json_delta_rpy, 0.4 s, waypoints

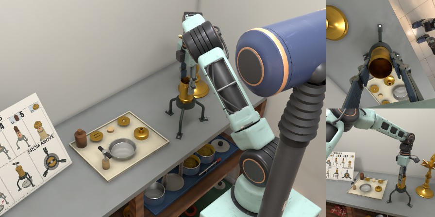R 563 -248 200, 1 0 -100, -97 25 -1, 53. Base. Camera -318 709 1145, 56 -53 -64, -67 -74 2

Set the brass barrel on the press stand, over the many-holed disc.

{"arm": {"position": {"x": -0.8, "y": 0.7, "z": -0.1}, "rotation": {"roll": 0.0, "pitch": 0.6, "yaw": -51.4}, "grip": 0.30}, "base": {"forward": -0.2, "left": 0.0, "turn_left": 0.0}}
